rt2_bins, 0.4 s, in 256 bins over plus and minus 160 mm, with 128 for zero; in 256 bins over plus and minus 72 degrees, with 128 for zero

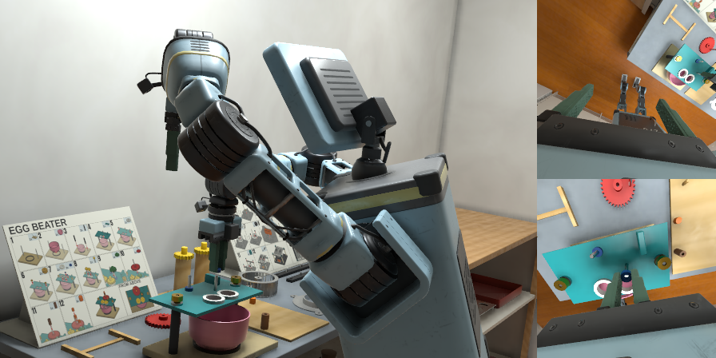R 450 -234 1021, 0 -1 -100, -34 -94 0, 18. L 407 161 1332, 0 0 -100, 0 -100 0, 110. Base. Camera -104 1510 1544, 24 -96 -16, -96 -26 9

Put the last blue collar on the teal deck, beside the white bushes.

0 127 128 125 128 128 128 254 128 128 128 128 128 128 0 128 128 128
